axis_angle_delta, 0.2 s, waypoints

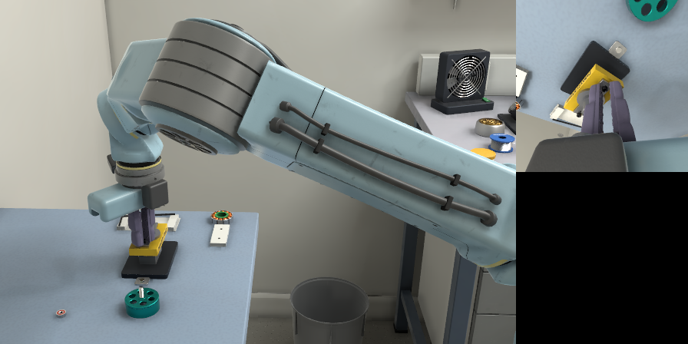R 575 -287 64, 0 0 -100, 65 76 0, 9. Base. Camera 360 487 502, 6 -92 -40, -100 -6 -1

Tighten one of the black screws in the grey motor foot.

position: 0.0 -0.1 0.6; rotation: 0.00 0.00 1.00 12.5; gripper: 2.0
base: 0.0 0.0 0.0
